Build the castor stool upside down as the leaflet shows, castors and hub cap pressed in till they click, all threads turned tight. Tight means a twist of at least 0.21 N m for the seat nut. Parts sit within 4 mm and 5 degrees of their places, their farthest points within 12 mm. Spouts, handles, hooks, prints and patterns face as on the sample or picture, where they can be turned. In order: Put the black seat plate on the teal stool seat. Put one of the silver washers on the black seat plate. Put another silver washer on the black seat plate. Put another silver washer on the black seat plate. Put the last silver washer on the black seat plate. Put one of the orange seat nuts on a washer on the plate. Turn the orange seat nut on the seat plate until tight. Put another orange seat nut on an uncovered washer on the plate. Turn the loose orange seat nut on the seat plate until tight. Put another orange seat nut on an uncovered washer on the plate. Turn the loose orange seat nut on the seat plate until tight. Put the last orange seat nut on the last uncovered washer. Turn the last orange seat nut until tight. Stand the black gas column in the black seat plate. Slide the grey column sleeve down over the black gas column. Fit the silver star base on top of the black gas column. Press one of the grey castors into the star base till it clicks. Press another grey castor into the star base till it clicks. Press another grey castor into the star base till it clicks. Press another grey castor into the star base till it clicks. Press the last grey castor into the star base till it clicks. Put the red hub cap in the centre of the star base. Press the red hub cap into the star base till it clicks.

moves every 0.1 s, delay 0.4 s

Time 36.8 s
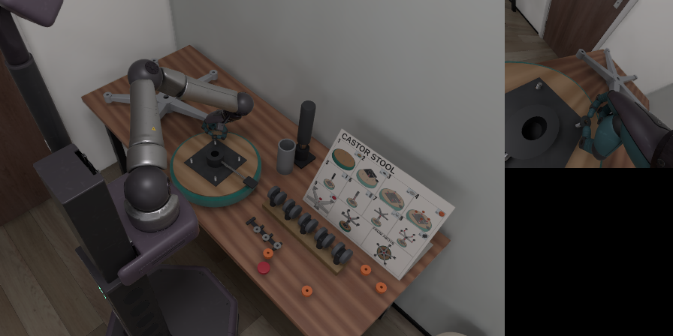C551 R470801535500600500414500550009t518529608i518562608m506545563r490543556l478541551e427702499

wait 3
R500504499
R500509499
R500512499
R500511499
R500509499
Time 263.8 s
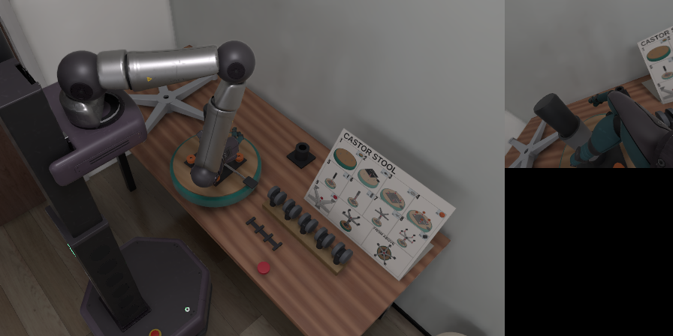C551 R478756496463545581591500541096t515488623i523606624m506607626r490540566l479539560e492650462

R469465559489487494500
R465482566488485492500
R464497569486483490500e450468552
R464509569485481488500e450479553
R465517568484479486500e450487552
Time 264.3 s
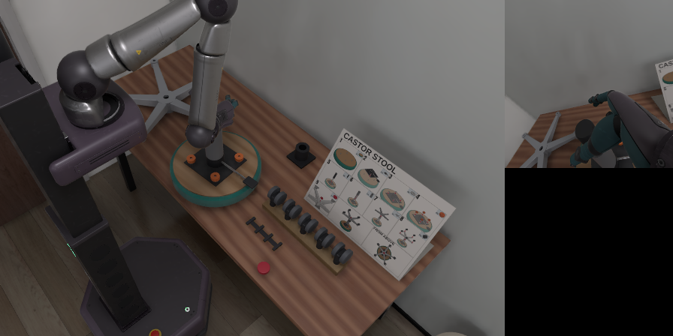C551 R469728511457557570585500552096t515488623i523606624m506607626r490540566l479539560e477617477

R465522568484477483500e450494550
R465526567484476481500e450501549
R465529566485476480500e449507548
R465532564487477479500e449515548
R465534563489477479500e447521547
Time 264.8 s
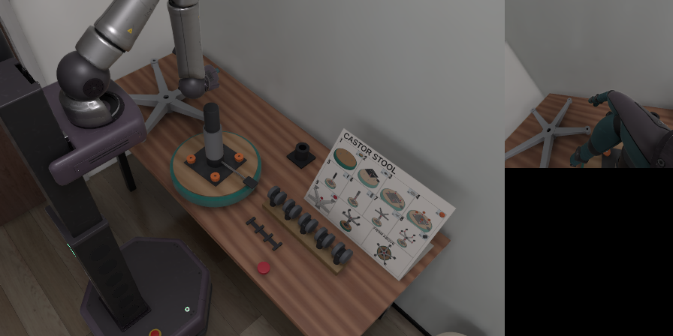C551 R454733540453578542567500575096t515488623i523606624m506607626r490540566l479539560e455608498

R466536561491479479500
R466538559492480480500
R467541557494482481500
R469544555496484483500
R470549552497487486500
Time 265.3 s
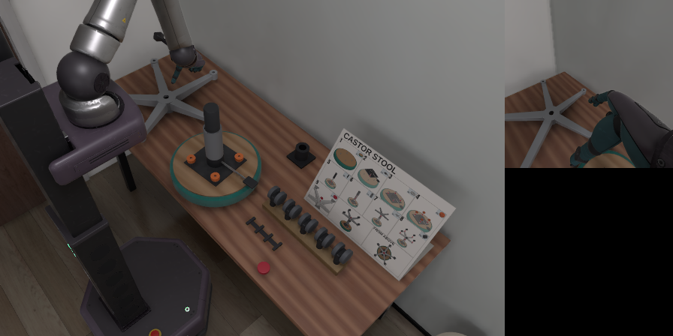C551 R441746564468594514540500592096t515488623i523606624m506607626r490540566l479539560e433614518

R473553549499489489500
R475557544499492491500
R479561538500494493500e471572517
R483563531500496495500
R488562522501497497500
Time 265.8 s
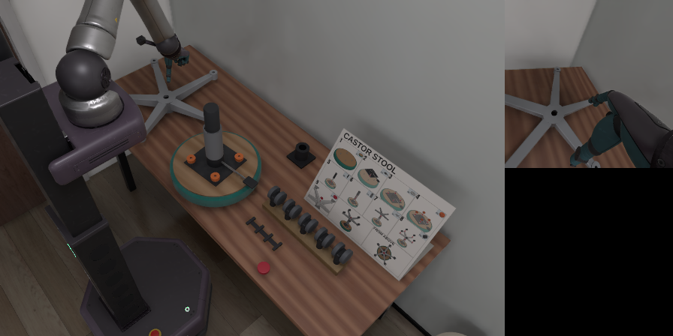C551 R427765588490600501516501599096t515488623i523606624m506607626r490540566l479539560e414635532

R493555513501498498500
R497544506
R500533502
R501524500
R501516499
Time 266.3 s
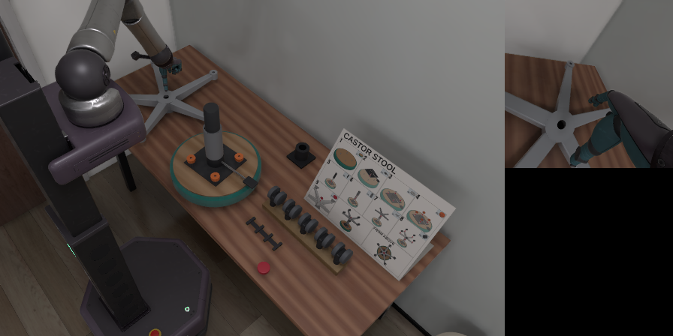C551 R419794603499600499507501600096t515488623i523606624m506607626r490540566l479539560e407664537

R501508498
hold
hold
hold
hold
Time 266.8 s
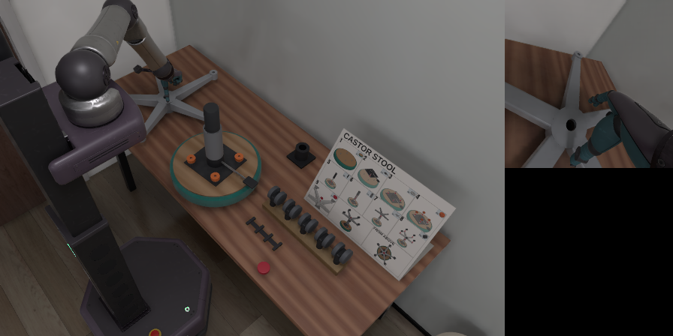C551 R418804604500600499507501600096t515488623i523606624m506607626r490540566l479539560e408675536

hold
R501499499
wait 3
R500506499
R500513499
R500521498
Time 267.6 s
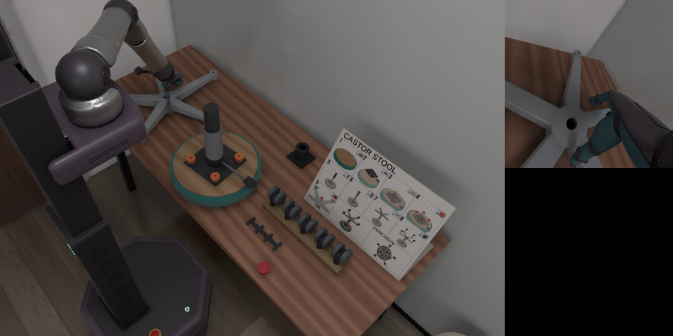C551 R419805604500600500507500600096t515488623i523606624m506607626r490540566l479539560e408676536

R500523498
R500522498
R500518499
hold
R501504499
hold
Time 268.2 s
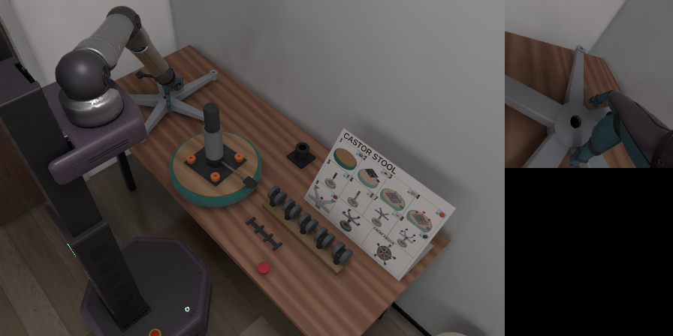C551 R419813604500600500507501600096t515488623i523606624m506607626r490540566l479539560e410685534

hold
hold
Rt500504501i500495501m500495500
hold
Ri500494501
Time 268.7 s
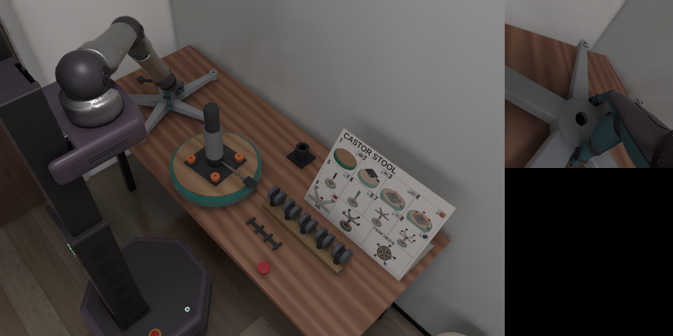C551 R419816604500600500507500600096t515488623i523605625m506606626r490540566l479539560e410688533

R499499499i500495500m500496500
Ri500495500m500495500
Ri500496500m500501500
Ri500495500
Rm500502500
Ri501496500
Ri501496500
Ri500495500
Ri500495500
Ri500495500
